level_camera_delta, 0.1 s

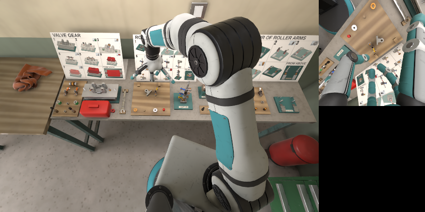R -30 676 514, 1 100 -1, 12 1 99, 30, tips 0 -23 147, 112 -36 130, 13 19 147, -13 19 146, -110 -36 132. Base. Camera 1705, 0 90 44, 100 0 0

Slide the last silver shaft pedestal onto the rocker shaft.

R470546507501511501501t500500500i501500499m500500500r500500500l496499496
